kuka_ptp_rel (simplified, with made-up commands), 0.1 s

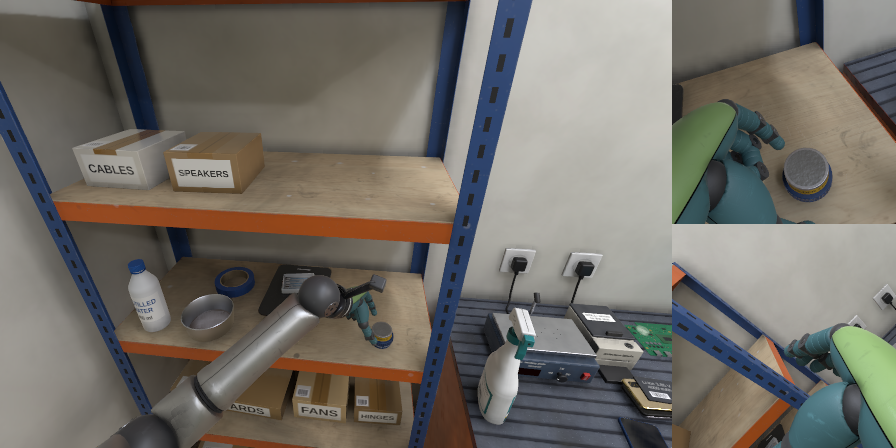R joints 91 63 -40 134 75 -66 133, 423 -116 571, 31 93 -18, 94 -33 -10, 96, tips 15 -12 123, 21 106 124, 4 106 125, -13 107 122, -28 104 102. L joints 30 29 -24 97 28 -69 56, 638 204 77, 16 -43 -89, -94 -35 0, 47, tips 15 -4 124, 15 -89 126, 6 -44 74, -10 -40 66, -21 -39 60. Camera 131 41 630, 78 39 -49, 45 -89 0

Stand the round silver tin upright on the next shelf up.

L: PTP_REL {A1 0.41, A2 -0.37, A3 -0.19, A4 -0.66, A5 -0.15, A6 0.15, A7 -0.12}
L: GRIP(43.4)
L: SET_thumb({thumb_x 0.1, thumb_y -1.6, thumb_z 0.0})
